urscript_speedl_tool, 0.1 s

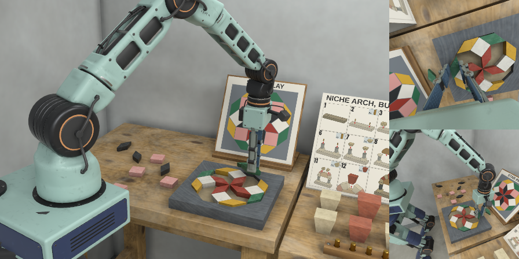R 186 576 1182, 0 100 0, -38 0 -93, 28. Base. Camera 652, 1 37 93, 100 -2 0

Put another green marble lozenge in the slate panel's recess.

speedl(in_tool([0.002, -0.004, 0.031, 0.00, 0.00, 0.00]), a=5)
rq_move(210)
set_base([0.000, 0.000, 0.00])
